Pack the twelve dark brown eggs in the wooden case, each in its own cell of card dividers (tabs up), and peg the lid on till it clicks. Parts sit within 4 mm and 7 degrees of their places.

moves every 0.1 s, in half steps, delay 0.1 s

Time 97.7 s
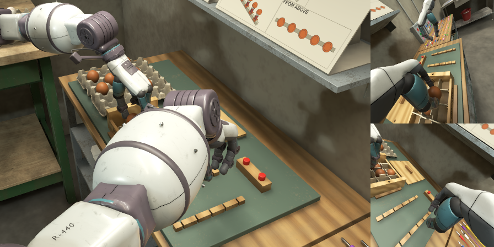C535 R521654424500600500562500579019t521538653i530578655m506577655e463590297 L471664486499600501411499546020t521470653i523415655m509444579e353630557

L498510499
hold
L501502498t502488498i501511498
hold
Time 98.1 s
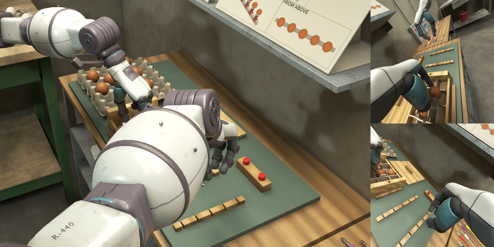C535 R521654424500600500562500579019t521538653i530578655m506577655e463590297 L470666486500600500412500547020t521470653i523415655m509444579e353631557

hold
hold
L499512502
L499526502500498500500
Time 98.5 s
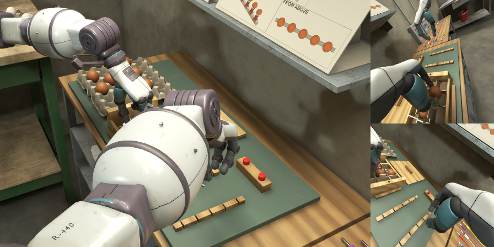C535 R521654424500600500562500579019t521538653i530578655m506577655e463590297 L471666486500600500412500547020t522470653i522415655m509444579e353631557

L500534500
L500532500
L500530500
L500528500
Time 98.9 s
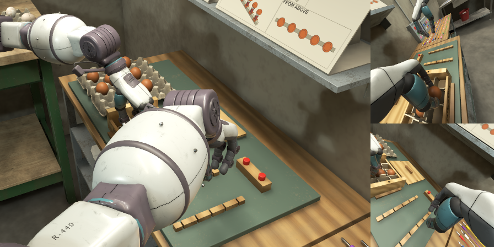C535 R521654424500600500562500579019t521538653i530578655m506577655e463590297 L471673486500600500412500547020t522470653i522415655m509444579e352635556

L500518500
L500506500501500498500
hold
hold
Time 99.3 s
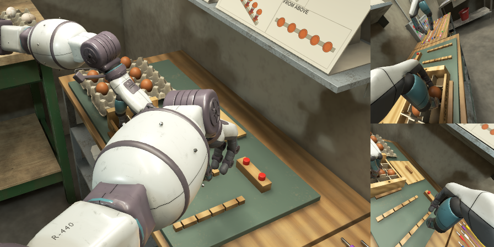C535 R521654424500600500562500579019t521538653i530578655m506577655e463590297 L471676486500600500412500547020t522470654i522415655m509444579e351636556

Lt501492498i501509498
Lt500497499i500503499
Lt500501500i500499500
hold
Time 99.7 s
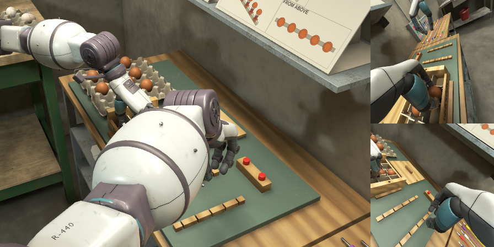C535 R521654424500600500562500579019t521538653i530578655m506577655e463590297 L471676486500600500412500547021t522471653i522415655m509444579e351636556

Li500499500
Lt500501500i500499500
Lt500504500i499497500
Lt500506500i499496500
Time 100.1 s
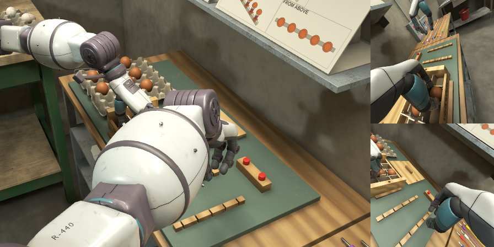C535 R521654424500600500562500579019t521538653i530578655m506577655e463590297 L471676486500600500412500547023t522472653i522413655m509444579e351636556

hold
Lt500501500m500501506
L500496500t500498500m500502509
L500472500m500502509e505480505
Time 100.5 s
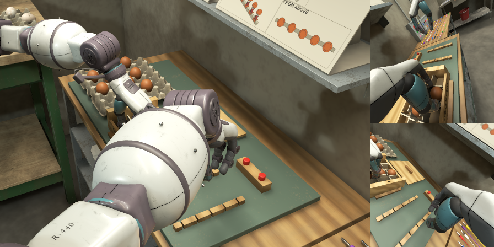C535 R521654424500600500562500579019t521538653i530578655m506577655e463590297 L471676486500600500412500547029t522476653i522409655m509445582e351636556

L500446506500498500500i500501500m500500507
L502436532500490500500m500499505
L500448560499480502500m500500503
L500468585500472500500m500500502
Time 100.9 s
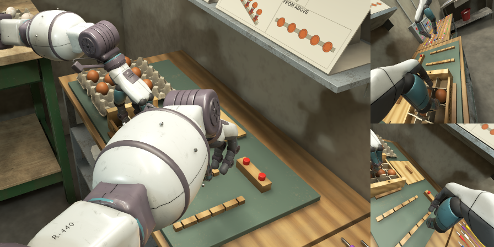C535 R521654424500600500562500579019t521538653i530578655m506577655e463590297 L471666490500600500409500542026t522474653i522410655m509446591e350630559

L501490598500468500500
L501502604500466500500e459488520
L501500604500466500500
L501500604502466501500
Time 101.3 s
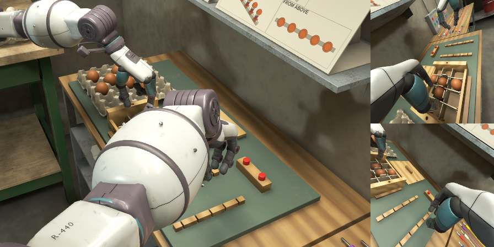C535 R521654424500600500562500579019t521538653i530578655m506577655e463590297 L471663511500600500402500520026t522474653i522410655m509446592e342627563

L502500602502466501500
L503500604502466501500
L502500602500466500500
L502502602500466500500e479488509
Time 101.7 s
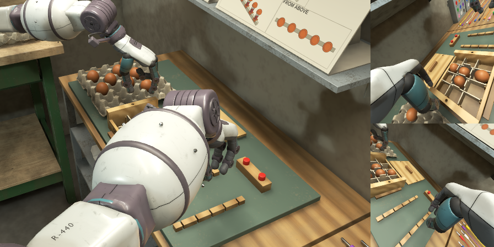C535 R521654424500600500562500579019t521538653i530578655m506577655e463590297 L471663532500600500400499496026t522474653i522410655m509446592e336626565

L502502602502466499500
L503502598502466499500
L500506591502470501500
L501518566502478501500
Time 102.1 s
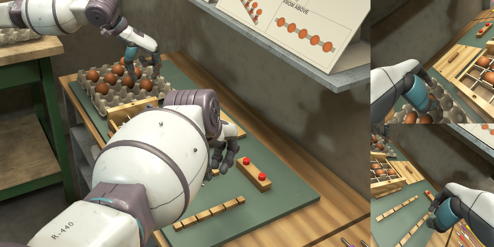C535 R521654424500600500562500579019t521538653i530578655m506577655e463590297 L471664553500600499404500471026t522474653i522410655m509446592e334625566

L502528538502486501500
L500526515
L501514504
L500506500
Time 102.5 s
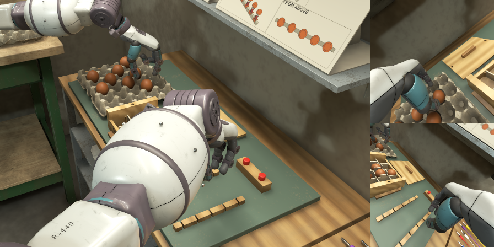C535 R521654424500600500562500579019t521538653i530578655m506577655e463590297 L471668561499600500407499463026t522474653i522410655m509446592e334627565

hold
hold
L500502500
hold
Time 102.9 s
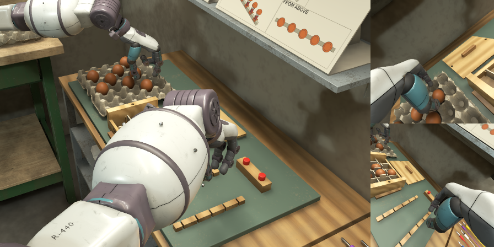C535 R521654424500600500562500579019t521538653i530578655m506577655e463590297 L471669561500600500407500463026t522474653i522410655m509446592e334627565

hold
hold
L500516500t500501500i500498500
L500532500e494508498
L501540498e494512498
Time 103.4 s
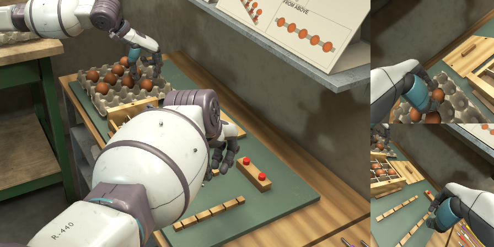C535 R521654424500600500562500579019t521538653i530578655m506577655e463590297 L471672561499600500407500463027t522475653i522409655m509446593e333628565

L500532500499500498500e494512498
L500520500
L500506500
hold
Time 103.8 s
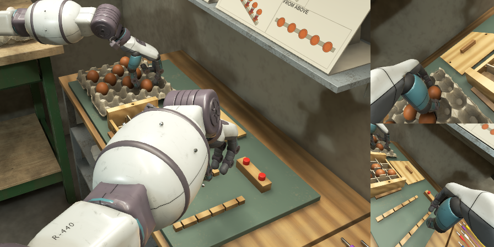C535 R521653424500600500562500579019t521538653i530578655m506577655e463590297 L471677561500600500407500463028t522475653i522408655m509446593e333630565

hold
Lt499498500i500504500
Lt500494500i501507500
Li501507500
Lt500495500i501507500
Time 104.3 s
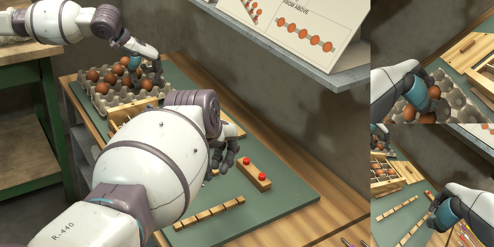C535 R521654424500600500562500579019t521538653i530578655m506577655e463590297 L471677561500600500407500463022t522472653i522413655m509446593e333630565

Lt500498499i500504499
Lt500494499i501508498m500500498
Lt500490498i501511497m500501496
Lt501489498i502511498
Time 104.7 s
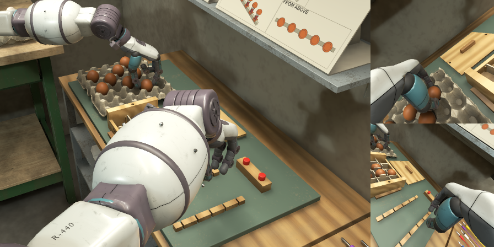C535 R521654424500600500562500579019t521538653i530578655m506577655e463590297 L472677561501600500407500463021t521471653i523415655m509446591e333630565

Lt501488498i502511498m500500496
Lm500500496
Lm500500496
Lm500500496
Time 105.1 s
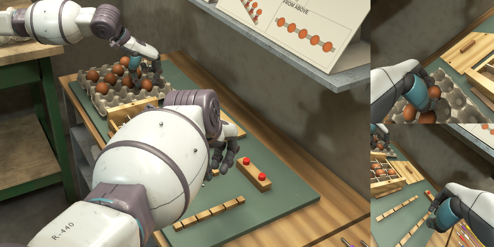C535 R521654424500600500562500579019t521538653i530578655m506577655e463590297 L471677561500600500407500463019t521470653i523415655m509446586e333630565

hold
L500494500m500500496
L500468500
L501440496500502500500
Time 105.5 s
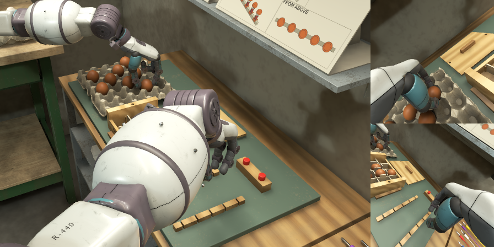C535 R521654424500600500562500579019t521538653i530578655m506577655e463590297 L471676561500600500407500463019t521470653i523415655m509446581e333629565

L506424479500510500500i501512497m500499498
L511430457500520500500
L519454437500528500500e525478498
L523484423501534502500m500499499
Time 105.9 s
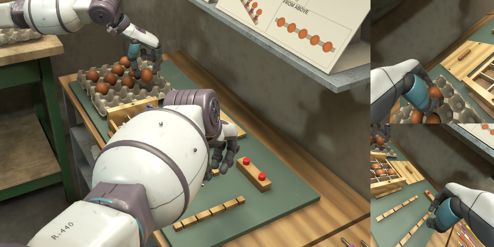C535 R521653424500600500562500579019t521538653i530578655m506577655e463590297 L473661555501600500404501472020t521471653i523415655m509445579e336624566

L524498417499538502500
L524502417500538500500
L522500419498538499500
L522500417498538499500e539502486
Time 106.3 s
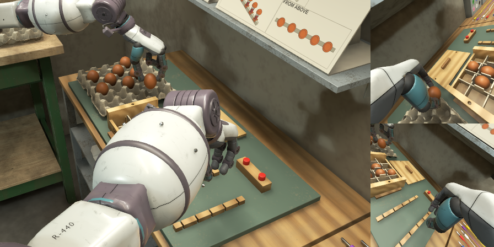C535 R521654424500600500562500579019t521538653i530578655m506577655e463590297 L478661538500600501400500499020t521471653i523415655m509445578e343625563

L524500417500538500500e542500484
L524500417500538500500e546502481
L524502417498536499500e547506479
L522504425498534499500
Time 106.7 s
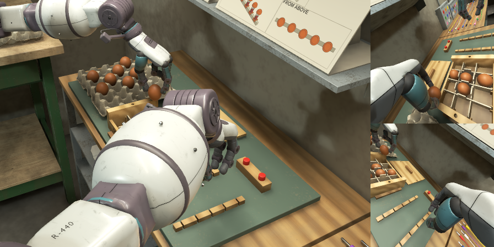C535 R521654424500600500562500579019t521538653i530578655m506577655e463590297 L483661520500600501404500527020t521471653i523415655m509445578e353625559

L515516444500526500500
L509526465500516500500
L504524485
L501514496498502499500
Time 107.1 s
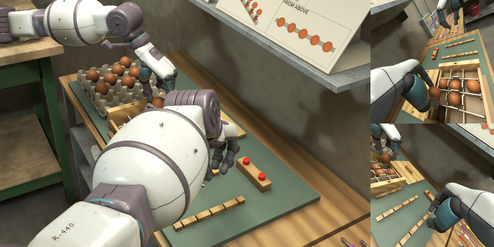C535 R521654424500600500562500579019t521538653i530578655m506577655e463590297 L486665509500600501409500542020t521471653i523415655m509445578e358628556

hold
L500504500
L500502500
hold
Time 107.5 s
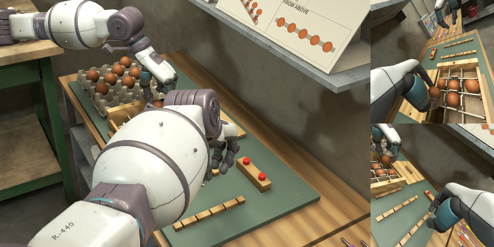C535 R521654424500600500562500579019t521538653i530578655m506577655e463590297 L486666509500600500410500543020t521471653i523415655m509445578e357629556

hold
hold
L498512499
L498524499
L498532499
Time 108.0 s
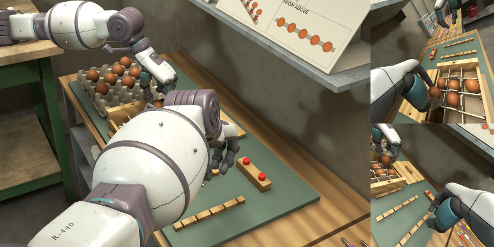C535 R521654424500600500562500579019t521538653i530578655m506577655e463590297 L486668509500600500409500543020t521471653i523415655m509445578e357630556

L499528502
L500530500
L500526500
L500516500
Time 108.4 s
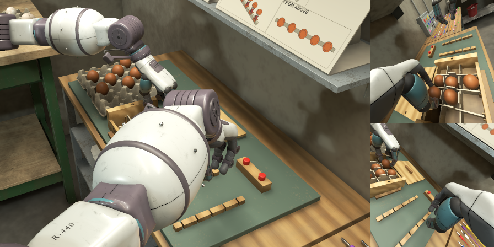C535 R521654424500600500562500579019t521538653i530578655m506577655e463590297 L486674509500600500409500542020t521471653i523415655m509445578e356633555

L500504500
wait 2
L500500500t501494499i501506499
Lt499500500i500501500
Lt500501500i500499500
hold
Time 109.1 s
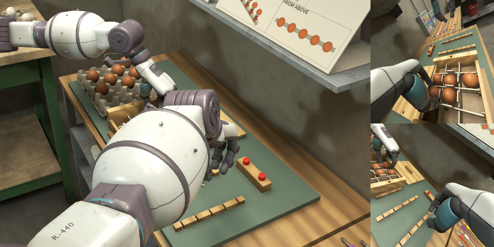C535 R521654424500600500562500579019t521538653i530578655m506577655e463590297 L486676509500600500409500543022t521472654i522414655m509445578e356633555

Lt500501500i500499500
Lt500503500i499496500m500501505
Lt500502500m500502508
Lm500502509
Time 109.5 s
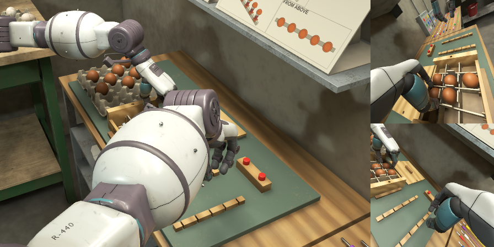C535 R521654424500600500562500579019t521538653i530578655m506577655e463590297 L486676509500600500409500543025t521474654i522412655m509445581e356633555

Li500499500m500500508
Lm499499506
L500484500
L499456502499498502500m500499502e504474507
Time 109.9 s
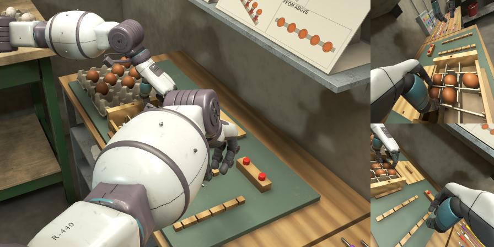C535 R521654424500600500562500579019t521538653i530578655m506577655e463590297 L486676509500600500409500543026t521474654i522410655m508446591e356633555

L484438514499492502500e489464518
L458442534500482500500m500500501e457470530
L434464553500472500500e428482539
L422482566500466500500
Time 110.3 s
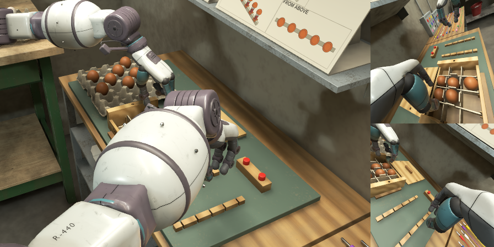C535 R521654424500600500562500579019t521538653i530578655m506577655e463590297 L480664514500600500406500534026t521474654i522410655m509446592e348627561

L419496569500464500500
L419500569500464500500
L417502569499464502500
L417500569499464502500e405484522
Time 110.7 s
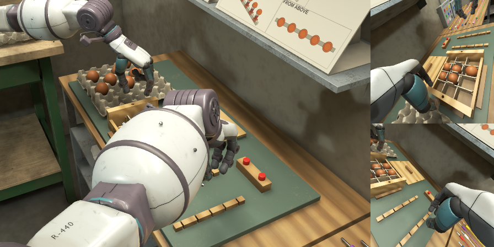C535 R521654424500600500562500579019t521538653i530578655m506577655e463590297 L463663528500600500400500509026t521474654i522410655m508446593e327627567

L417500569501462502500e408480519
L417500569502462501500e409482515
L420502568500464500500
L422504566499466502500
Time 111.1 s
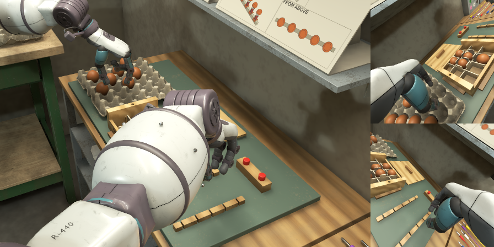C535 R521654424500600500562500579019t521538653i530578655m506577655e463590297 L446663543500600500402500481026t521474654i522410655m508446593e308623570

L436510555499472502500
L457524538501482502500
L478528519502490501500
L494520507
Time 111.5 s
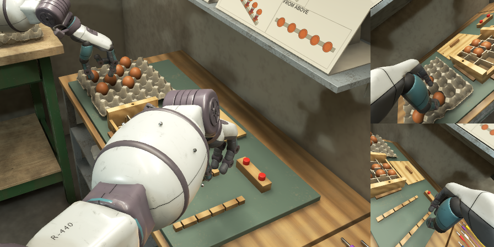C535 R521653424500600500562500579019t521538653i530578655m506577655e463590297 L434666553500600500407500464026t521474654i522410655m508446593e297622570

L500512500
L500506500499500502500
hold
L500500500
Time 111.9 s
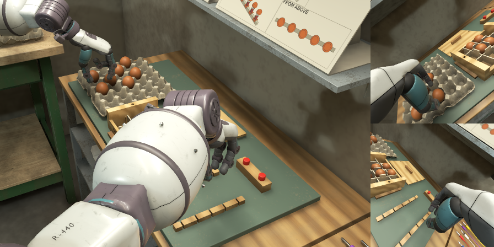C535 R521654424500600500562500579019t521538653i530578655m506577655e463590297 L433668553500600500407500463026t521474654i522410655m508446593e297623570

hold
hold
L502516499t500502500i499499500
L504534499501500498500
L504540499i500499500e499510498
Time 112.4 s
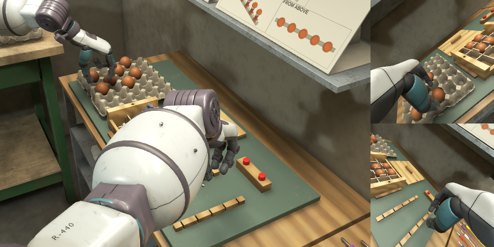C535 R521654424500600500562500579019t521538653i530578655m506577655e463590297 L434671553499600500407500463027t521475654i522409655m508446593e297624569

L502534499
L502520501
hold
hold
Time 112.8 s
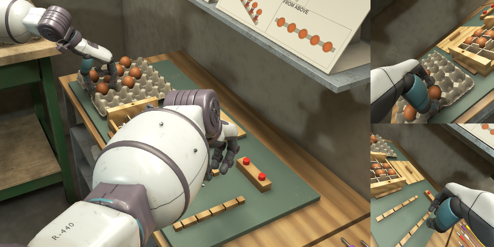C535 R521654424500600500562500579019t521538653i530578655m506577655e463590297 L434677553500600500407500463028t521476654i522409655m508446593e297625569

hold
Lt500497500i500503500
Lt500493500i500506500
Li500506500
Lt500494500i501507500
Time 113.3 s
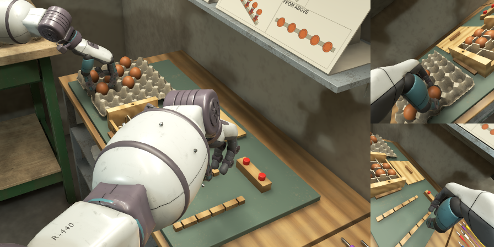C535 R521654424500600500562500579019t521538653i530578655m506577655e463590297 L434676553500600500407500463021t521471654i522413655m508446593e297625569

Lt500498499i500504499
Lt501495498i501507498m500500499
Lt501491498i501511498m500501496
Lt501489498i502511498
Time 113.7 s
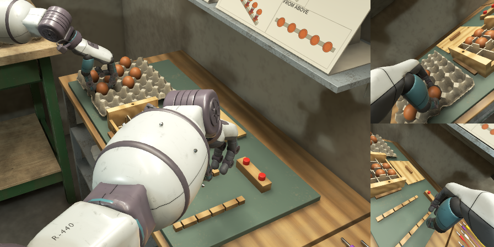C535 R521654424500600500562500579019t521538653i530578655m506577655e463590297 L434676553500600500407500463020t521470653i522414655m508446591e297625569

Lm500500496
Li502511497m500500496
Lm500500496
Lm500500496
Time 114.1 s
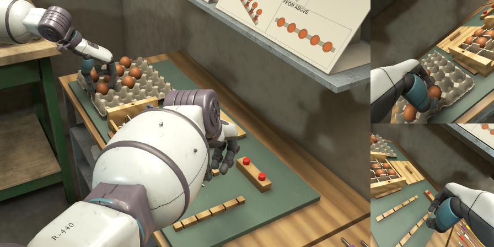C535 R521654424500600500562500579019t521538653i530578655m506577655e463590297 L434676553500600500407500463019t521470653i523415655m509446586e297625569

hold
L498494499i501511498m500500496
L498468499
L501440496500502500500m500499497
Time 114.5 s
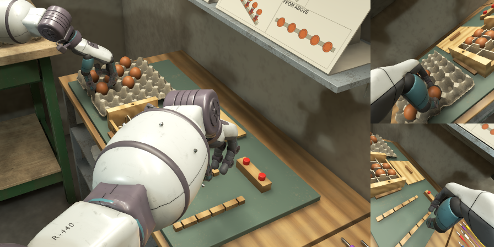C535 R521654424500600500562500579019t521538653i530578655m506577655e463590297 L434674553500600500407500463019t521470653i523415655m509446581e297625569

L513424476500510500500
L525430453500520500500
L538456429499528502500m500499499e551492503
L545484417499534502500e560500500
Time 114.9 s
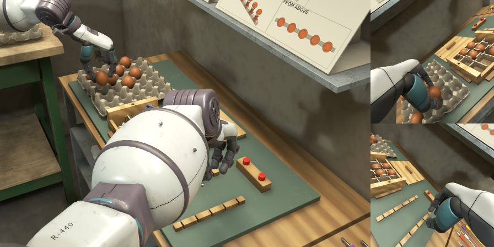C535 R521653424500600500562500579019t521538653i530578655m506577655e463590297 L438661544500600500403500475020t521470653i523415655m509445579e303622570

L549498410500538500500e568510495
L547502409500538500500e566516493
L547500409498538499500e571514490
L547498409498538499500e572512488
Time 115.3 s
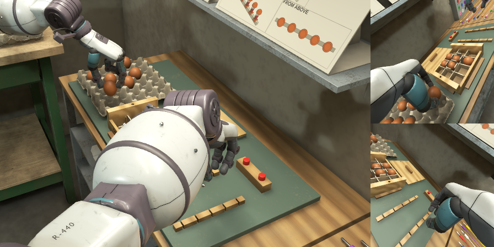C535 R521654424500600500562500579019t521538653i530578655m506577655e463590297 L449661525500600500400500503020t521470653i523415655m509444579e318624569

L547500409500538500500e576512485
L547500409500538500500e577512481
L547502409498536499500e578512478
L545504417498534499500e575510477
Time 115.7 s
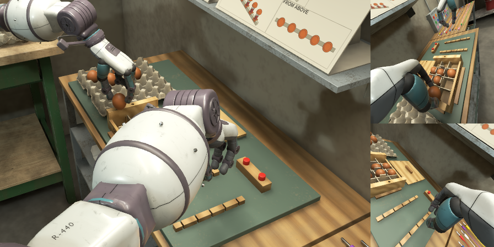C535 R521653424500600500562500579019t521538653i530578655m506577655e463590297 L459661506500600501405500530020t521470653i523415655m509444579e335626565

L531516438498526499500
L518526463498516499500
L507524483
L501516496500502500500
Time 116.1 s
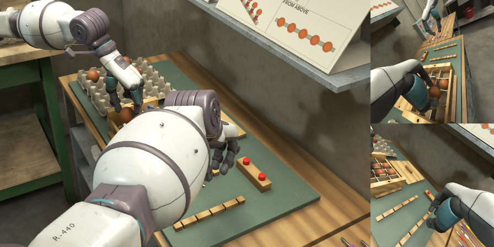C535 R521654424500600500562500579019t521538653i530578655m506577655e463590297 L464665497499600500409500542020t521470653i523415655m509444579e342629562

hold
L500502500
hold
L500502500
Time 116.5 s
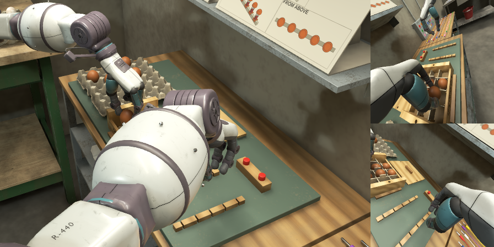C535 R521654424500600500562500579019t521538653i530578655m506577655e463590297 L464666497500600500410499543020t521470653i523415655m509444579e342630562

hold
hold
hold
L502510501501500498500
L504524501
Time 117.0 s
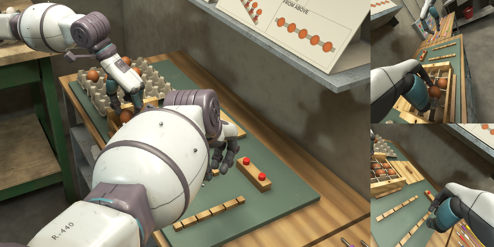C535 R521654424500600500562500579019t521538653i530578655m506577655e463590297 L464666497500600500409500543020t521470653i523415655m509444579e342630562

L502532501
L500530500
L500528500
L500526500
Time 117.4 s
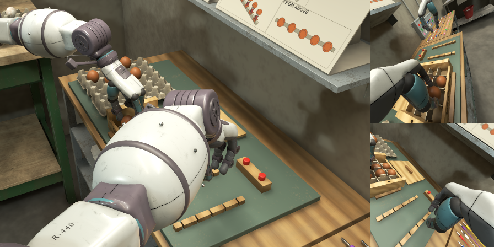C535 R521654424500600500562500579019t521538653i530578655m506577655e463590297 L464673497500600500410500543020t521470653i523415655m509444579e341634561

L500516500
L500506500
hold
hold
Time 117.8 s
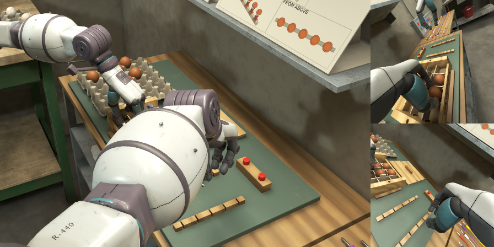C535 R521654424500600500562500579019t521538653i530578655m506577655e463590297 L464676497500600500410500543021t521470653i523414655m509444579e341635561

Lt501495499i501505499
Lt499500500i500501500
Lt500501500i500499500
hold
Lt500501500i500499500
Lt500503500i499496500m500501506
Lm500500507
